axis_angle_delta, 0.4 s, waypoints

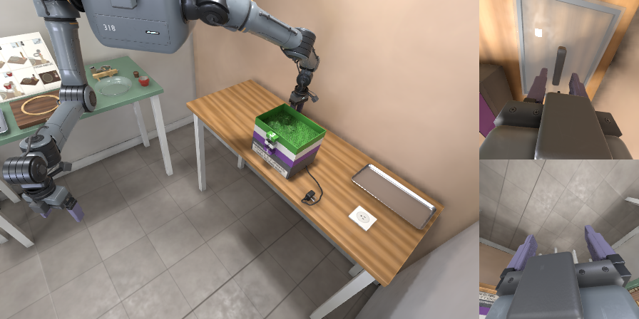R 516 -147 160, 0 0 -100, 0 -100 0, 94. L -290 636 75, 0 0 -100, -65 76 0, 44. Base. Camera 872 386 876, -69 -1 -73, -10 99 7

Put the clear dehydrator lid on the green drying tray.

right position: 0.0 0.0 0.0
left position: 0.3 0.1 -4.3; rotation: -0.25 -0.97 -0.03 0.6
base: 0.0 0.0 0.0
